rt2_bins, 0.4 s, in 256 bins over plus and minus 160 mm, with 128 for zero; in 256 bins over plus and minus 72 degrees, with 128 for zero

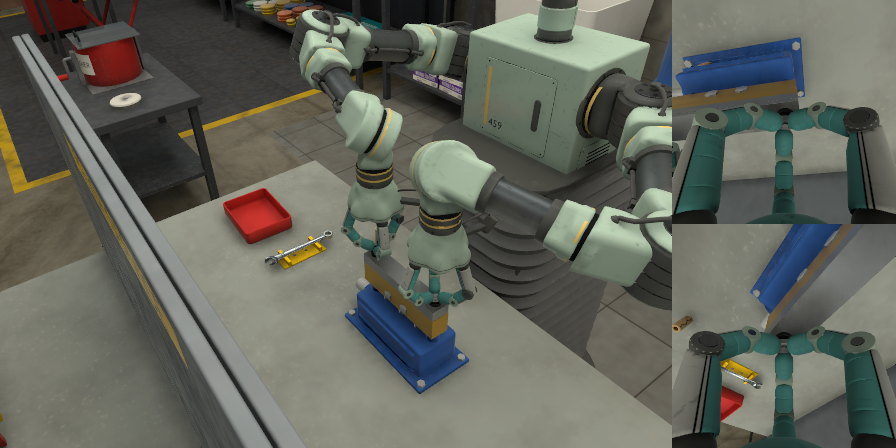R 469 34 165, 0 0 -100, 99 15 0, 8, tips 0 -12 132, 10 6 132, -10 6 132. L 467 185 165, 0 -1 -100, -37 93 -1, 8, tips 0 13 132, 9 -5 132, -11 -6 132. Base. Camera 893 621 777, -40 -69 -60, -83 55 -7

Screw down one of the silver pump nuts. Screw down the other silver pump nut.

0 128 128 128 128 128 68 255 128 128 128 128 128 128 128 128 128 128 128 128 128 128 68 255 128 128 128 128 128 128 128 128 128 128 128 128
